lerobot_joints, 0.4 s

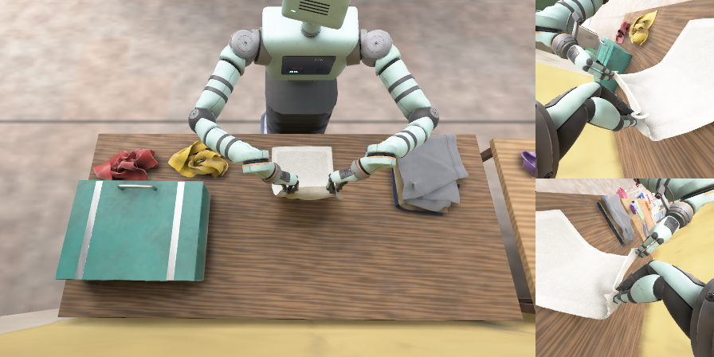R joints 82 46 -42 86 120 -91 -13, 586 -79 211, 20 -1 -98, 4 100 0, 0, tips 12 33 106, 18 45 106, 5 46 107. L joints 79 49 -41 92 113 -85 -15, 586 82 210, 31 0 -95, -3 100 -2, 0, tips 13 -30 105, 18 -42 105, 4 -44 106. Torso joints 180. Base. Camera 872 -132 1135, -33 -1 -94, -1 100 -1
{"right_j1.pos": 82.0, "right_j2.pos": 46.3, "right_j3.pos": -41.8, "right_j4.pos": 85.5, "right_j5.pos": 119.5, "right_j6.pos": -90.8, "right_j7.pos": -12.8, "right_grip.pos": 0, "right_thumb_x.pos": 12.5, "right_thumb_y.pos": 32.9, "right_thumb_z.pos": 106.1, "right_index_x.pos": 17.8, "right_index_y.pos": 45.2, "right_index_z.pos": 106.1, "right_middle_x.pos": 4.8, "right_middle_y.pos": 46.4, "right_middle_z.pos": 106.9, "left_j1.pos": 79.3, "left_j2.pos": 49.1, "left_j3.pos": -41.0, "left_j4.pos": 92.1, "left_j5.pos": 113.0, "left_j6.pos": -84.8, "left_j7.pos": -15.0, "left_grip.pos": 0, "left_thumb_x.pos": 12.6, "left_thumb_y.pos": -30.3, "left_thumb_z.pos": 105.3, "left_index_x.pos": 17.6, "left_index_y.pos": -42.5, "left_index_z.pos": 105.5, "left_middle_x.pos": 4.4, "left_middle_y.pos": -43.6, "left_middle_z.pos": 105.8, "t1.pos": 179.9, "forward.pos": 0.0, "left.pos": 0.0, "turn_left.pos": 0.0}

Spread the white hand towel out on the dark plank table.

{"right_j1.pos": 81.7, "right_j2.pos": 41.6, "right_j3.pos": -41.4, "right_j4.pos": 75.6, "right_j5.pos": 116.4, "right_j6.pos": -89.5, "right_j7.pos": -21.3, "right_grip.pos": 0, "right_thumb_x.pos": 17.9, "right_thumb_y.pos": 73.4, "right_thumb_z.pos": 84.1, "right_index_x.pos": 15.6, "right_index_y.pos": 20.6, "right_index_z.pos": 92.9, "right_middle_x.pos": 4.1, "right_middle_y.pos": 30.2, "right_middle_z.pos": 97.8, "left_j1.pos": 78.6, "left_j2.pos": 44.5, "left_j3.pos": -40.9, "left_j4.pos": 82.7, "left_j5.pos": 110.3, "left_j6.pos": -83.1, "left_j7.pos": -23.2, "left_grip.pos": 0, "left_thumb_x.pos": 17.1, "left_thumb_y.pos": -67.4, "left_thumb_z.pos": 84.4, "left_index_x.pos": 15.4, "left_index_y.pos": -19.5, "left_index_z.pos": 92.6, "left_middle_x.pos": 4.1, "left_middle_y.pos": -30.4, "left_middle_z.pos": 97.9, "t1.pos": 179.9, "forward.pos": 0.0, "left.pos": 0.1, "turn_left.pos": 0.0}
